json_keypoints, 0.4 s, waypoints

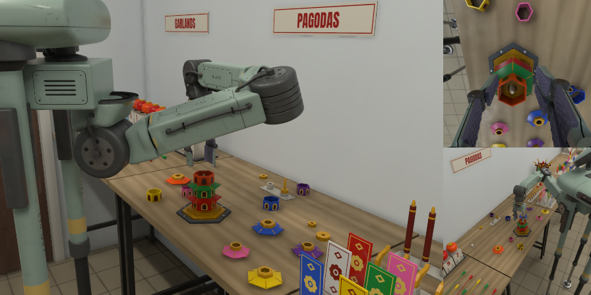R 421 294 156, 1 0 -100, 87 50 0, 54. Base. Camera 402 -844 507, 7 96 -27, 100 -7 1
{"arm": {"points": [420.0, 294.2, 276.0, 388.7, 275.8, 155.8, 452.7, 312.7, 156.2]}, "base": [0.0, 0.0, 0.000]}

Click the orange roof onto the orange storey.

{"arm": {"points": [376.7, 434.5, 259.6, 345.3, 414.4, 139.7, 408.7, 452.5, 139.5]}, "base": [-0.1, -0.2, 0.000]}
